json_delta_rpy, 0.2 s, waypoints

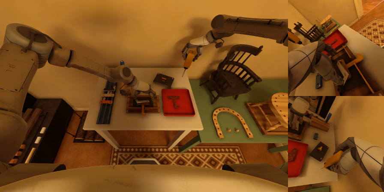R 739 -291 223, 4 -2 -100, 43 90 0, 36, tips 14 23 134, 23 75 135, 6 75 135, -11 75 131. L 533 -1 70, 0 -1 -100, 0 100 -1, 95, tips 10 4 133, 26 -106 135, 7 -107 135, -11 -44 72. Base. Head 0 55. Camera 130 -2 680, 57 0 -82, 0 -100 0

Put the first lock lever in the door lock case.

{"right": {"position": {"x": -0.2, "y": 0.0, "z": 1.1}, "grip": 0.20, "thumb": {"thumb_x": 6.0, "thumb_y": 39.0, "thumb_z": -14.0}, "index": {"index_x": -1.5, "index_y": -24.1, "index_z": -8.0}, "middle": {"middle_x": -0.2, "middle_y": -12.8, "middle_z": -4.8}, "ring": {"ring_x": 0.2, "ring_y": -4.9, "ring_z": -1.1}}, "left": {"position": {"x": -0.1, "y": 0.0, "z": -0.1}, "grip": 0.89, "thumb": {"thumb_x": -0.5, "thumb_y": 0.5, "thumb_z": -0.1}, "index": {"index_x": -2.0, "index_y": -1.5, "index_z": 0.0}, "middle": {"middle_x": -0.5, "middle_y": 13.0, "middle_z": -2.5}, "ring": {"ring_x": 0.0, "ring_y": -0.1, "ring_z": -0.4}}, "base": {"forward": 0.0, "left": -0.1, "turn_left": 0.0}}
